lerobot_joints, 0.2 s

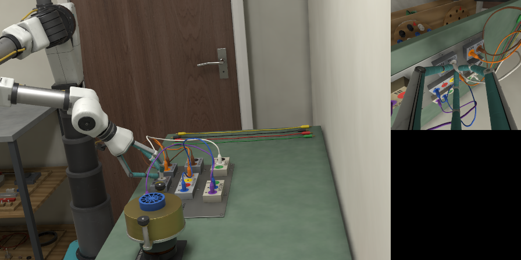R joints 105 123 -132 129 84 -35 -34, 343 -465 56, 56 33 -76, 62 45 65, 12, tips 0 -15 199, 10 8 199, -8 6 198. Torso joints 459. Base. Camera 516 -1955 664, -3 95 -31, 99 0 -11
{"j1.pos": 104.5, "j2.pos": 123.1, "j3.pos": -131.8, "j4.pos": 128.8, "j5.pos": 84.1, "j6.pos": -35.4, "j7.pos": -34.4, "grip.pos": 7, "thumb_x.pos": 0.0, "thumb_y.pos": -15.1, "thumb_z.pos": 199.4, "index_x.pos": 9.6, "index_y.pos": 8.3, "index_z.pos": 198.5, "middle_x.pos": -7.8, "middle_y.pos": 6.1, "middle_z.pos": 197.9, "t1.pos": 459.2, "forward.pos": 0.0, "left.pos": 0.0, "turn_left.pos": 0.0}

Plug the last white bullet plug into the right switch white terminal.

{"j1.pos": 104.5, "j2.pos": 120.3, "j3.pos": -129.7, "j4.pos": 124.8, "j5.pos": 95.4, "j6.pos": -38.8, "j7.pos": -47.0, "grip.pos": 0, "thumb_x.pos": 0.0, "thumb_y.pos": -15.0, "thumb_z.pos": 199.4, "index_x.pos": 1.8, "index_y.pos": 4.4, "index_z.pos": 196.0, "middle_x.pos": 0.5, "middle_y.pos": 3.2, "middle_z.pos": 195.3, "t1.pos": 459.2, "forward.pos": -0.2, "left.pos": 0.0, "turn_left.pos": 0.0}
